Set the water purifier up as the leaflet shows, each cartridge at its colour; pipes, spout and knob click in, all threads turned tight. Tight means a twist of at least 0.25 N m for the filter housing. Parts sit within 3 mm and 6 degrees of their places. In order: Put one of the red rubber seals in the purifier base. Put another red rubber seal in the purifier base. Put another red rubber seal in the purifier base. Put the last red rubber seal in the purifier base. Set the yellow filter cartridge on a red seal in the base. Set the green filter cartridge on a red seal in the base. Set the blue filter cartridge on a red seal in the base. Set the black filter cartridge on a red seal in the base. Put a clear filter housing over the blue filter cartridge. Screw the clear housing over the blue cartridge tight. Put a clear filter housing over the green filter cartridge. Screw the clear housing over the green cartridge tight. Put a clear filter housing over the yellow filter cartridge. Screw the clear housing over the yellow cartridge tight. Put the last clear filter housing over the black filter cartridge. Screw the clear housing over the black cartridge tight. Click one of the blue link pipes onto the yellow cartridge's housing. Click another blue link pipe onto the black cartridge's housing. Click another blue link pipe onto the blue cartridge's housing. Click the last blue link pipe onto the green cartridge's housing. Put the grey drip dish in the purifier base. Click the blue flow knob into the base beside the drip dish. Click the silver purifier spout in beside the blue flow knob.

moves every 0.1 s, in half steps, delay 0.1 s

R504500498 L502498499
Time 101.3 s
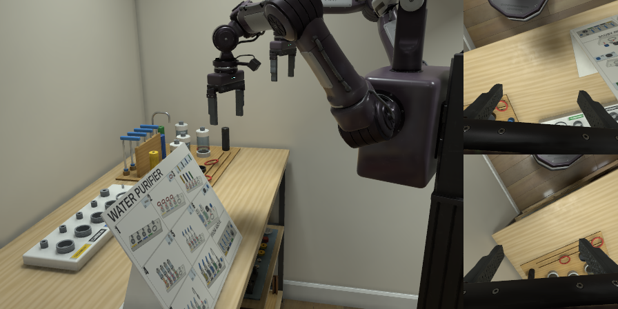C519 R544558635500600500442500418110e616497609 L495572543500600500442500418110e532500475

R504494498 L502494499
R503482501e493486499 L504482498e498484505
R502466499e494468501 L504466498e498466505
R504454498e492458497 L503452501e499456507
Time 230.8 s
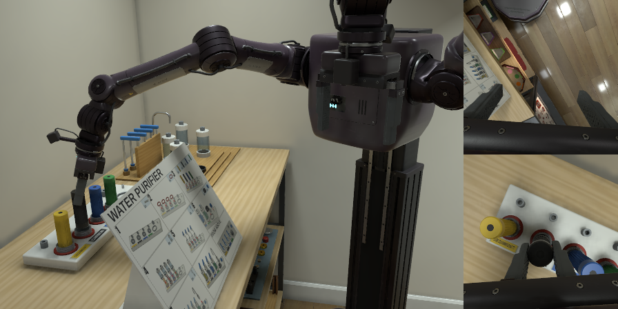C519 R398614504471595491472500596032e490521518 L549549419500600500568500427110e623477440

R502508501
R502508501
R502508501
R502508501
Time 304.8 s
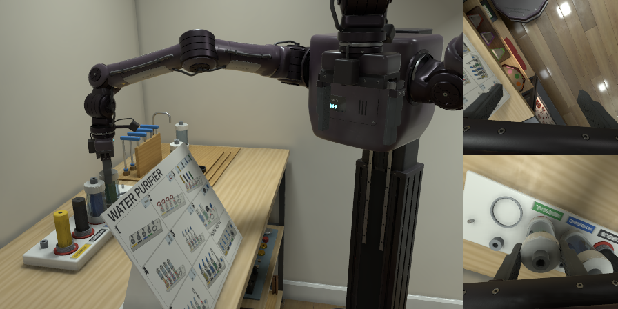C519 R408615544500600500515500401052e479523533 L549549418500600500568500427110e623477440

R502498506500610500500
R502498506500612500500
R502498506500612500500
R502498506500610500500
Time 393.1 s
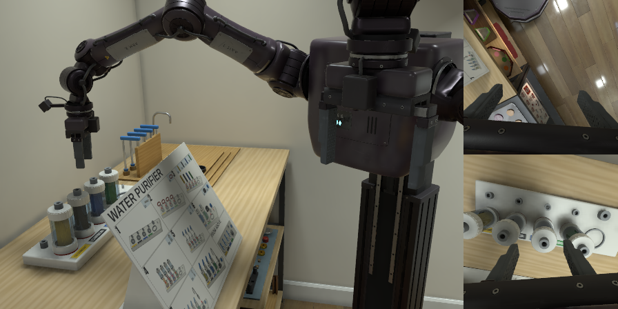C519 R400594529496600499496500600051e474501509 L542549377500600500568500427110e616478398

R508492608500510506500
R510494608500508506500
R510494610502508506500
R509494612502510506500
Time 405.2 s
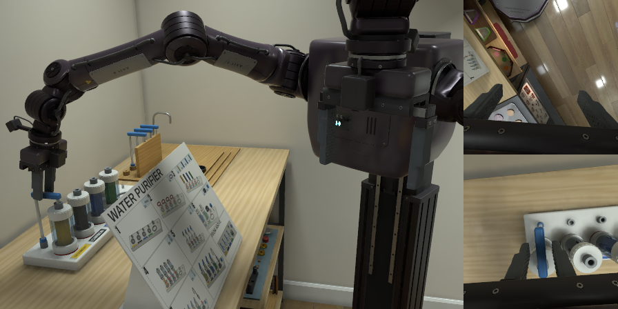C519 R386601487480598505523500597032e476513490 L542549377500600500568500427110e616478399

R512438553501500502500
R514456579
R517476597501500502500
R517490604501500504500
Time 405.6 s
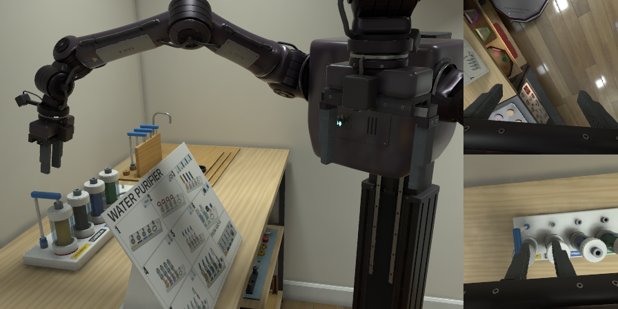C519 R388589504478597505523500597032e479504493 L542549377500600500568500427110e616478399

R515494606501500504500
R517498605501500504500
R519500605
R517498605501500504500
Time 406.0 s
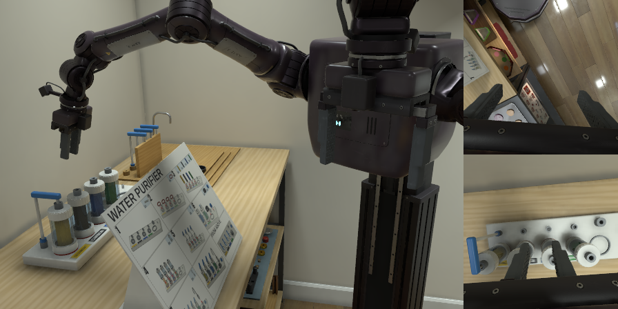C519 R391589527476597506522500597032e478502497 L542549377500600500568500427110e616478399

R517498605
R517500605501500504500
R517500605
R517498605501502504500
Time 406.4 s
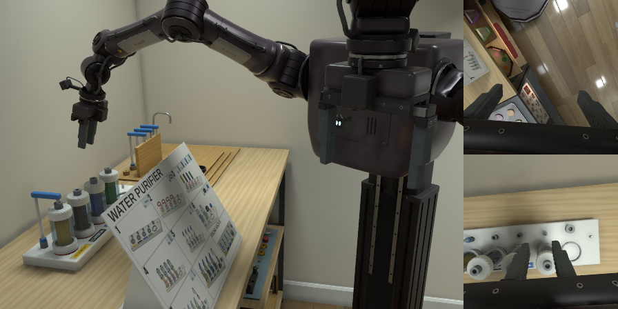C519 R394589548473596506522500597032e475502503 L542549377500600500568500427110e616478399

R517498604
R519500605501500504500
R517500605502500506500
R517500604
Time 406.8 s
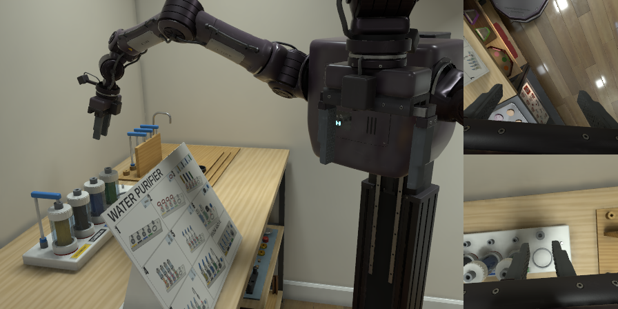C519 R397590571471595507523500597032e472503515 L542549377500600500568500427110e615478399

R519500603501500504500
R519502605501500504500
R517502605501500504500
R517504604501500504500
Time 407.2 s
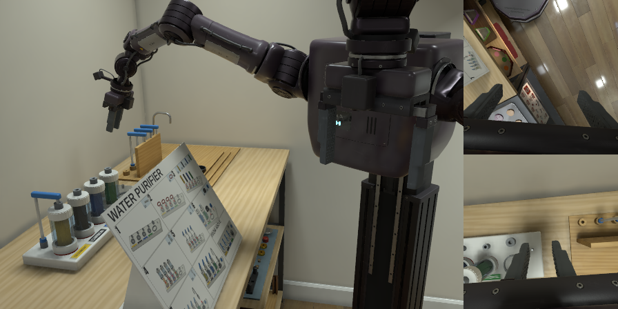C519 R401591597468595507523500597032e470507536 L542549377500600500568500427110e615478399

R517506604501500504500
R517508604502500506500
R517510604
R517514604501500504500
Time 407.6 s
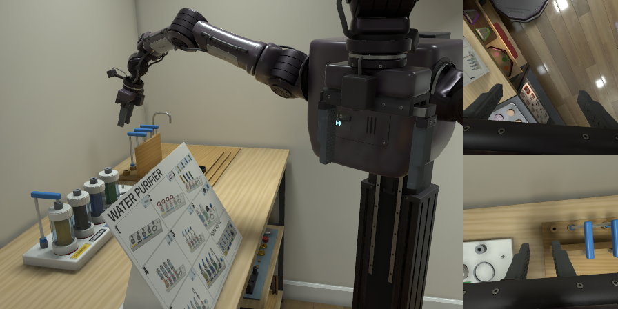C519 R404592618466594508523500597032e472512551 L542549377500600500568500427110e615478398

R516520593501500504500
R515524577501502504500
R509526551
R506526525501500504500
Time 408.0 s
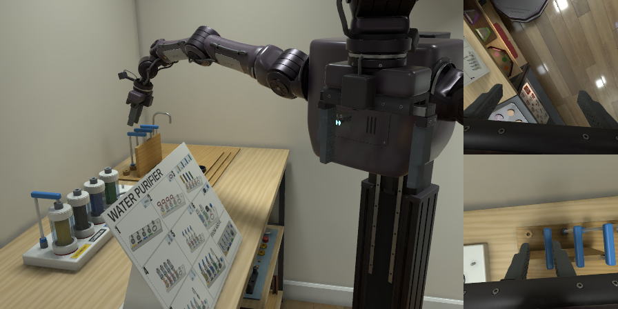C519 R407599638464593508523500597032e482527575 L542549377500600500568500427110e615478398

R504518507
hold
hold
hold
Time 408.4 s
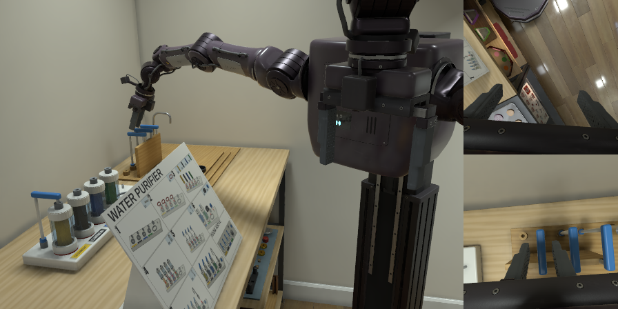C519 R407601638463593509523500597032e483529576 L542549377500600500568500427110e615478398

hold
R501510502
R498524501500502500500
R502532499
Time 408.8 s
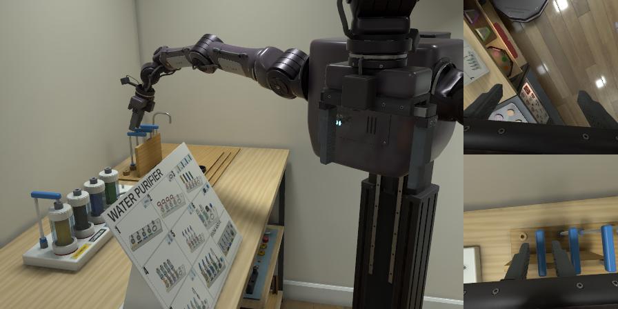C519 R406604639464593509524500597032e483531577 L542549377500600500568500427110e615478398

R504532501
R506528500
R504516499
R503506497
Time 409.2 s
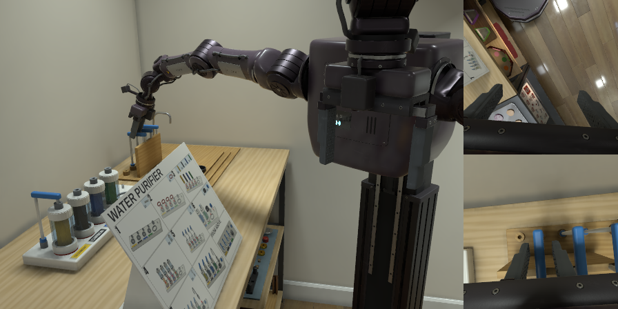C519 R406611639464593509524500597032e483534577 L542549377500600500568500427110e615478398

hold
hold
R504496499500500500468
hold
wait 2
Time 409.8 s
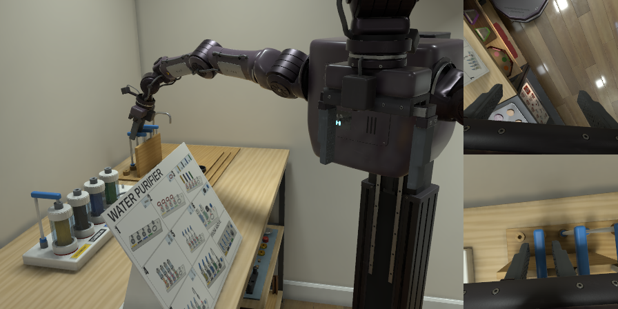C519 R406611639464593509524500597032e483534577 L542549377500600500568500427110e615478398

hold
hold
hold
hold
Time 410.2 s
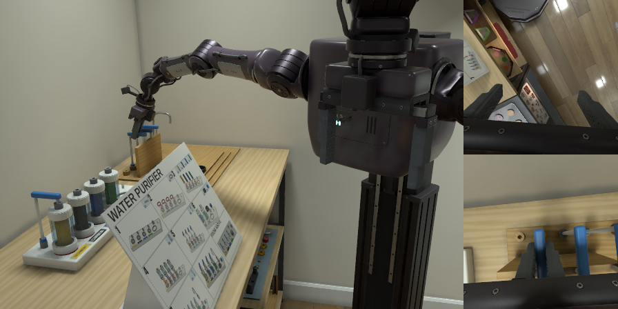C519 R406611639464593509524500597013e483534577 L542549377500600500568500427110e615478398

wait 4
R504496499
hold
hold
hold
R504476499
R505454494
R500444473
R497446449
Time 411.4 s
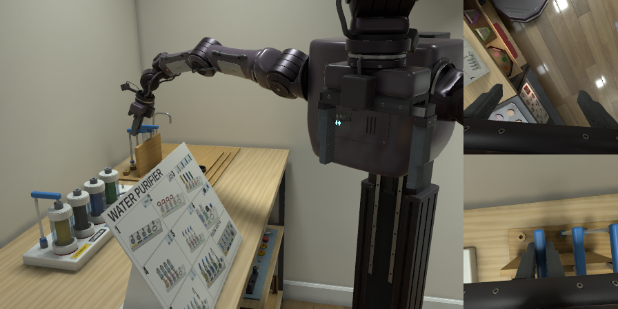C519 R406606638464593509524500597013e482531576 L542549377500600500568500427110e615478398

R495456420
R491466400
R491476394
R491482396
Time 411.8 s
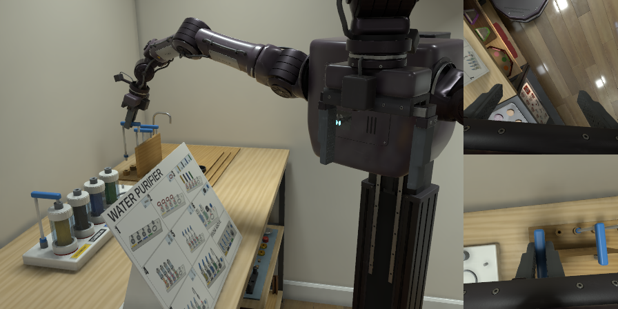C519 R404596619463593509524500597013e471514551 L542549377500600500568500427110e615478398

R491486396
R491486396
R491488394
R489488395500498500500e504478417
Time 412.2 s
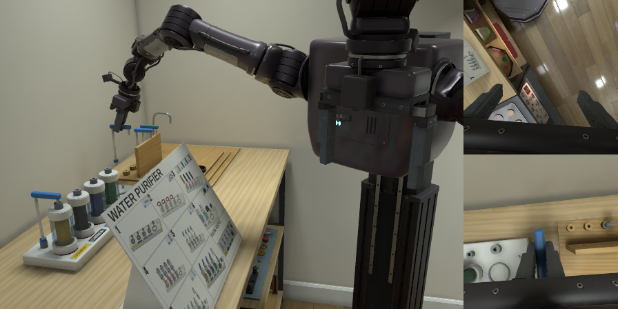C519 R401593596463593509524500597013e469507529 L542549377500600500568500427110e615478399

R489490395e510480422
R489490395
R489492395
R489492395
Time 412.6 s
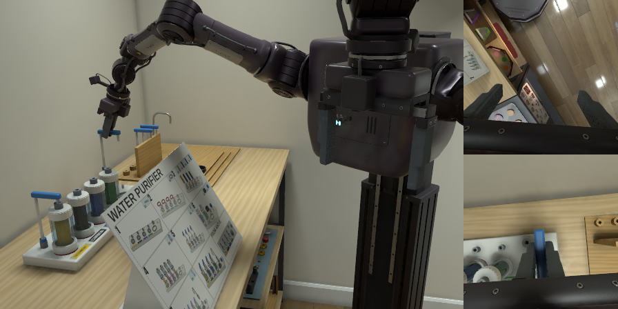C519 R398592575463593509523500597013e471504516 L542549377500600500568500427110e615478398

R489494395
R489494395
R489496395
R489496395
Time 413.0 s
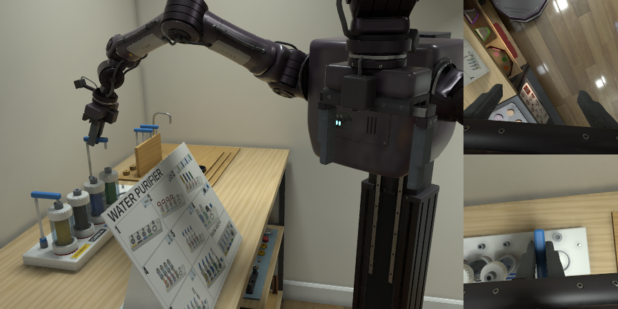C519 R395591549463593509523500597013e477503497 L542549377500600500568500427110e615478399

R489498395
R489502395
R489506395
R490510399500498500500
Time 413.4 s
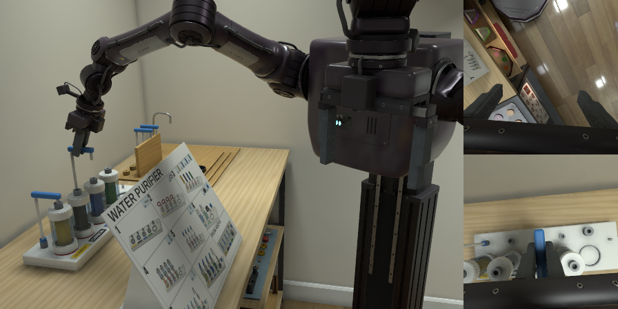C519 R392591529463593509523500597013e481504489 L542549377500600500568500427110e615478399

R492518412
R494524431
R497528461e498514492
R500524485
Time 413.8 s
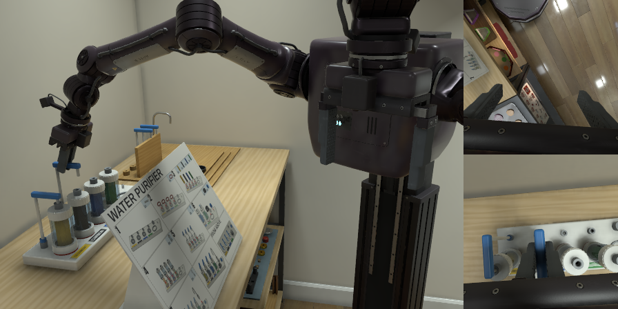C519 R390596509464593509523499597013e484507482 L542549377500600500568500427110e616478399

R501512498
hold
hold
hold
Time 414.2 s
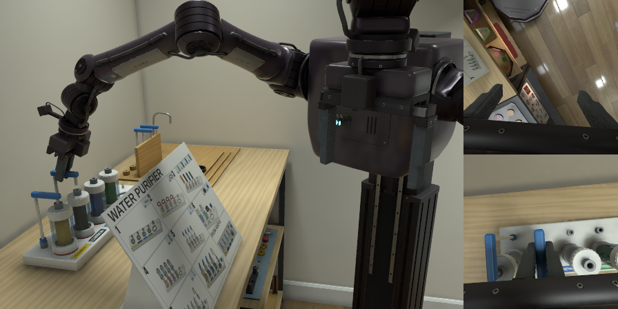C519 R389599507464593509522500597013e484508482 L542549377500600500568500427110e616478398

hold
hold
R503498503
hold
R502498501
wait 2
R502500501
R502504499
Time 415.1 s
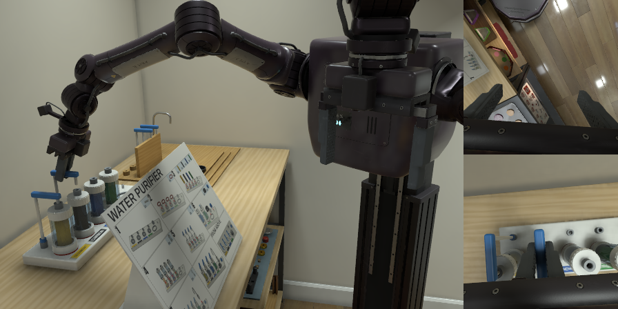C519 R389599507464593509522500597013e484508482 L542549377500600500568500427110e616478398

R502508499
R502508501
R502508501
R502508501
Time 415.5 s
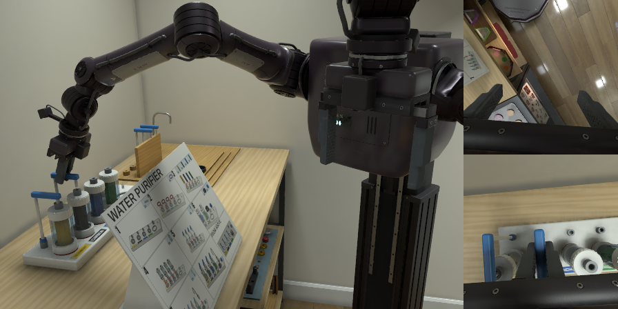C519 R389601507464593509522500597013e483509482 L542549377500600500568500427110e616478398

R502508501
R502508501
R502510499
R502510499
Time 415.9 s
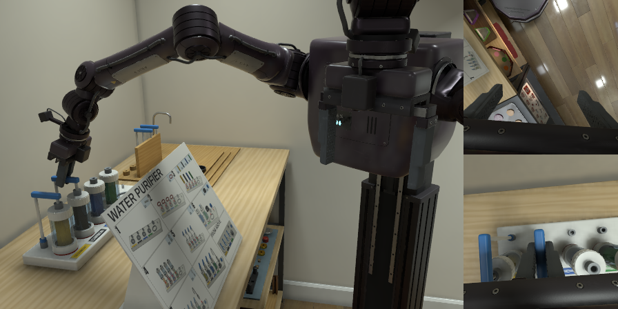C519 R389603507463593509522500597013e483510482 L542549377500600500568500427110e616478398

R504510501
R504508501
R504512501
R502516499
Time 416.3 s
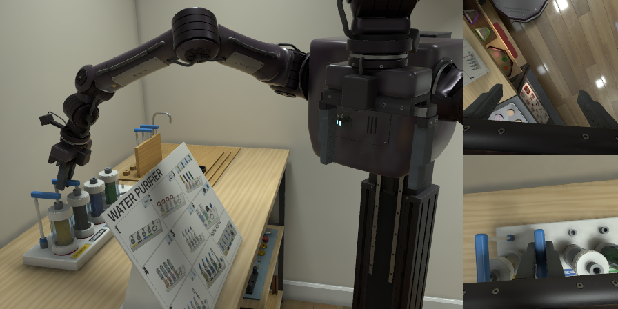C519 R389605507463592509522500597013e482512481 L542549377500600500568500427110e616478398

R502520501
R502526501
R502530501
R501500502
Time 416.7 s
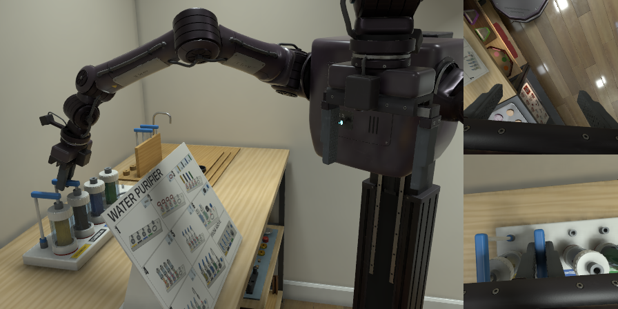C519 R389605507462592509522500597013e482512481 L543549376500600500568500427110e615478398

R501500502499500498500
hold
hold
hold
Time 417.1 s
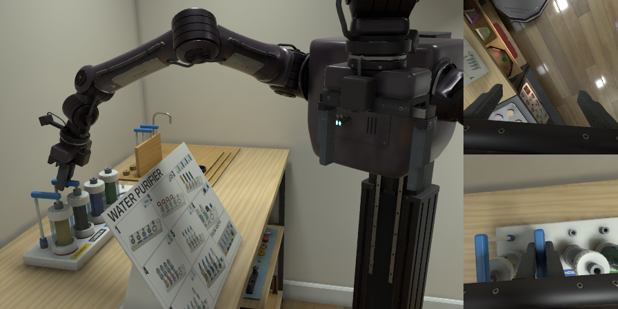C519 R389605507463593509522500597013e482512481 L542549377500600500568500427110e615478399

hold
R504498501
R504496501
R504494501
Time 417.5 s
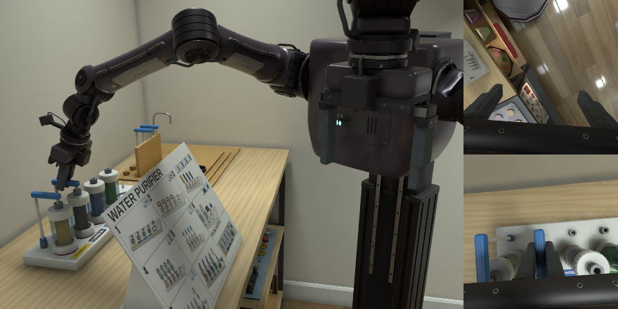C519 R389605507463592509522500597013e482512481 L542549377500600500568500427110e616478398

hold
hold
R504494501499500498519
hold
hold
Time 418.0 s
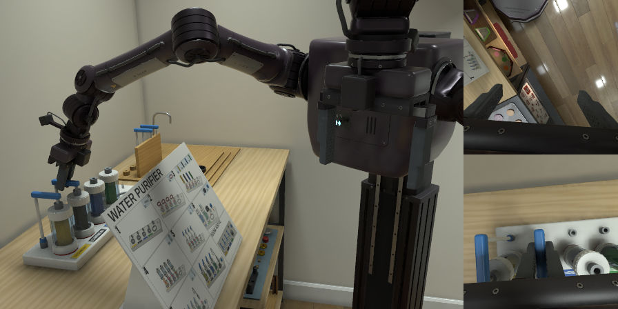C519 R389605507463593509522500597013e482512481 L542549377500600500568500427110e616478399

hold
hold
hold
hold
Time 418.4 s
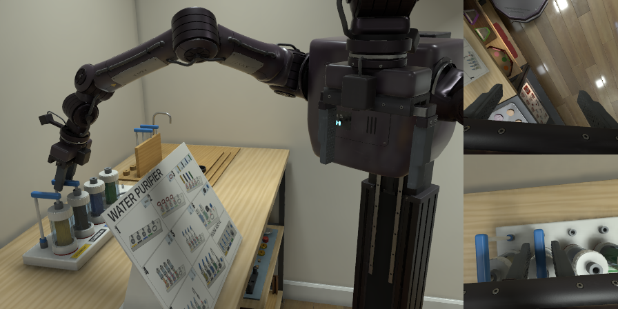C519 R389605507464593509522500597032e482511481 L542549377500600500568500427110e616477399

hold
R502488499
R502464501
R506444513
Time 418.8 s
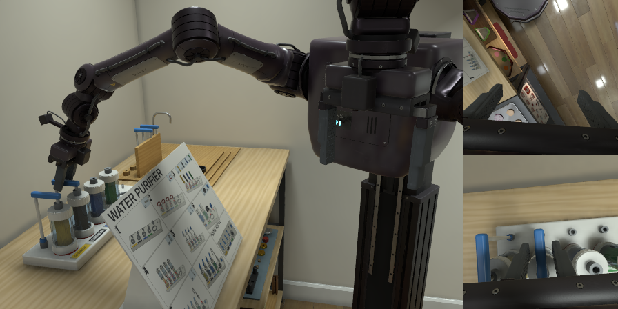C519 R389604507464593508522500597032e482511482 L542549377500600500568500427110e616478398

R507436531
R509444558
R512458588
R513472605
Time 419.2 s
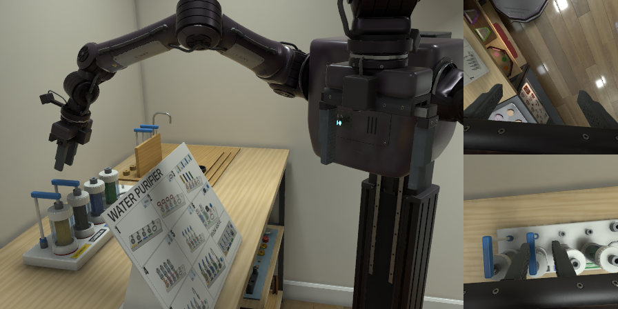C519 R390592514464593509522500597032e484504484 L542549377500600500568500427110e616478399

R515482610
R514486609
R515488610
R515492610
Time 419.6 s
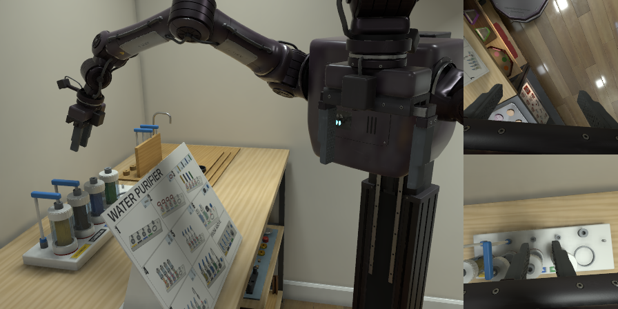C519 R393587537464593508522500597032e480502494 L542549377500600500568500427110e616478398

R516494608
R517496610e477498570
R515498610
R515504610
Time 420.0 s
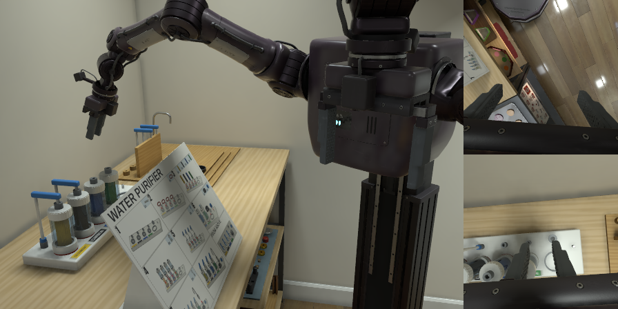C519 R396587565464593508522500597032e473501512 L542549377500600500568500427110e616478398

R516508608
R515516598501502502500
R512524582
R510526560
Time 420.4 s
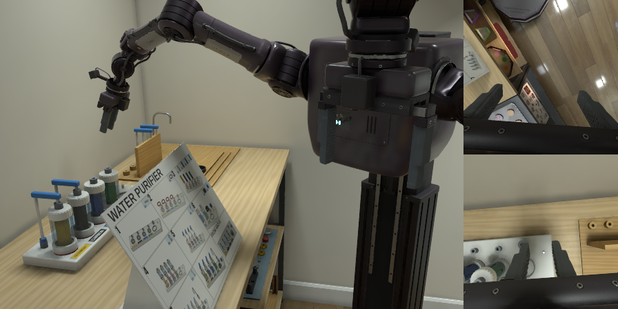C519 R398590588464593508523500597032e470505528 L542549377500600500568500427110e615478398

R505526532
R503518510
R504508501
hold
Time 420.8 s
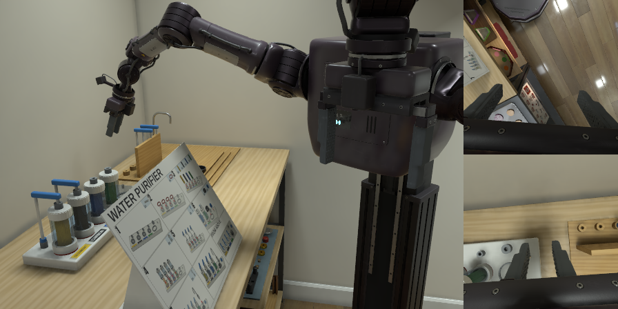C519 R399595594464593509523500597032e469508532 L542549377500600500568500427110e615478398

hold
R502496501
hold
hold
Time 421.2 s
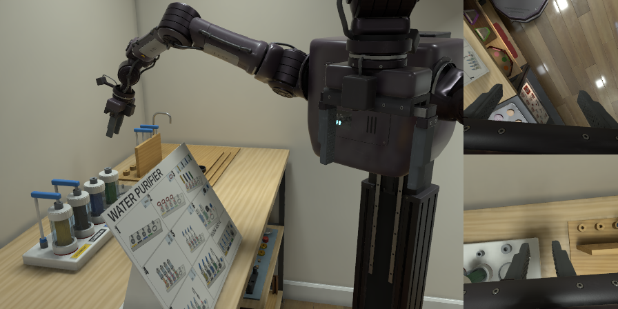C519 R399595594463593509523500597032e469508532 L542549377500600500568500427110e615478398

B497498500
B490493500
B480485500
B470477500
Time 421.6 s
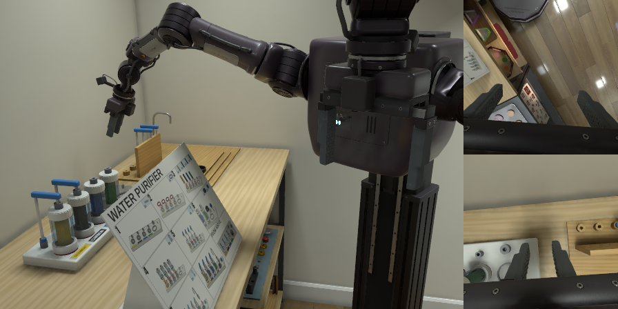C519 R399595595464593509523499597032e469508534 L542549378500600501568500427110e616478400

B461470500
B455466500
B452464500
B451464500
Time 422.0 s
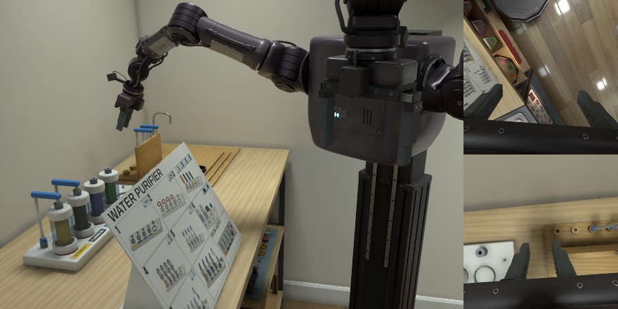C519 R403595616463593509523500597032e472508554 L546548399500600500568500427110e620477420

B453465500
B457468500
B463473500
R503498497 B472479499
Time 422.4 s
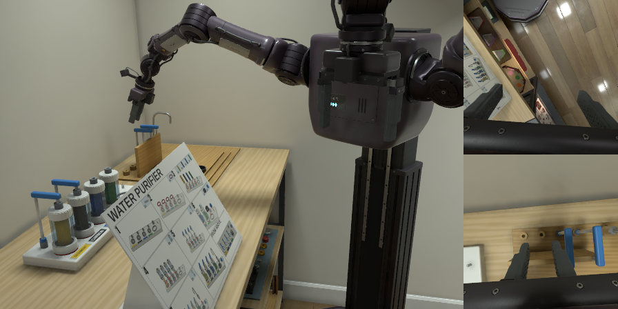C519 R408595644463593509523500597032e478508584 L551549427500600500568500427110e625478450

B482487499
B492494500
hold
hold
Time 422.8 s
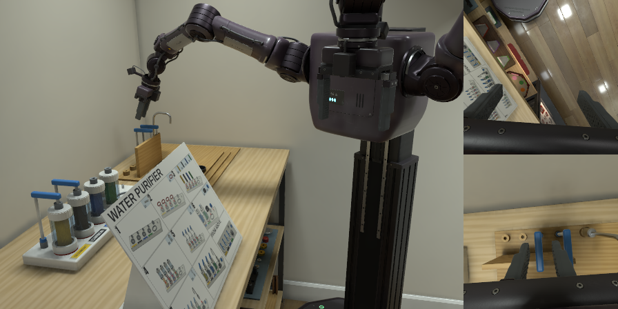C519 R410595653463593509523500597032e479508589 L552548436500600500568500427110e626478456

hold
hold
hold
hold
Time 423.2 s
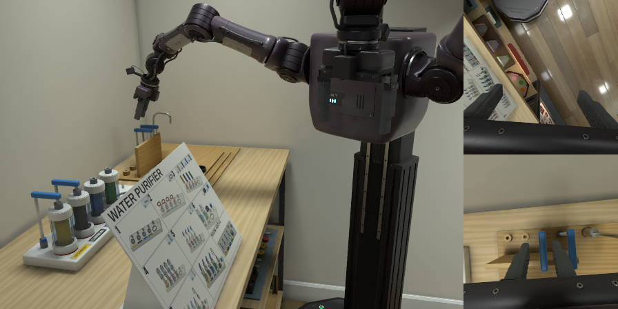C519 R410595652464593509523500597032e479508590 L552549435500600500568500427110e626478456

hold
hold
hold
R504512499
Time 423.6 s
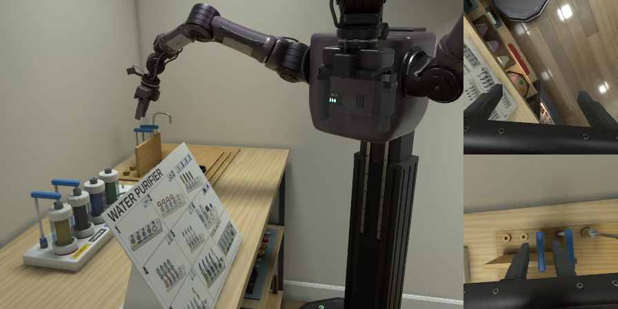C519 R410595652464593509523500597032e479508590 L552549435500600500568500427110e626478456

R503524497
R503526497
R502520499
R504510499
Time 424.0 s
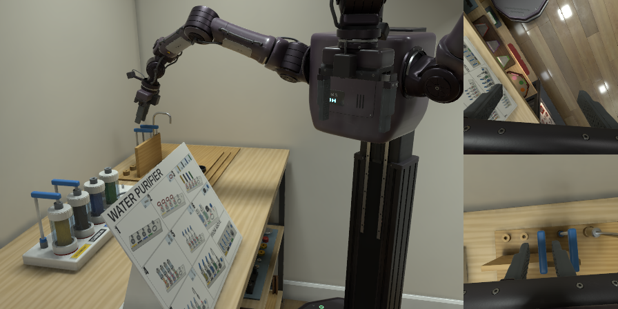C519 R410600652464593509523500597032e478511590 L552549435500600500568500427110e626478457

hold
hold
hold
R502510501
